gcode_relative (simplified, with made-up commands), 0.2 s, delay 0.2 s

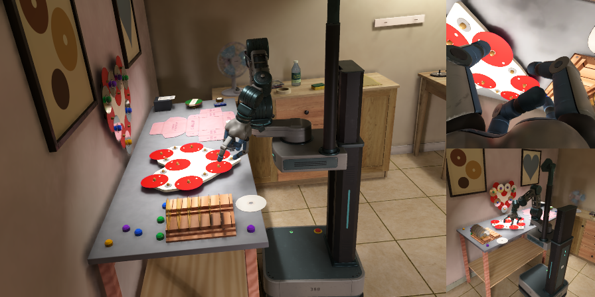R 361 245 131, 40 -8 -91, 45 88 12, 130, tips 0 -75 158, 29 0 158, 0 74 157, 24 0 98. Base. Camera 240 1659 793, 9 -91 -41, -99 -6 -9

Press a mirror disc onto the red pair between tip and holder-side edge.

G91 G1 X-0.6 Y15.6 Z2.2 A7.2 B2.3 C-11.1 S130.6
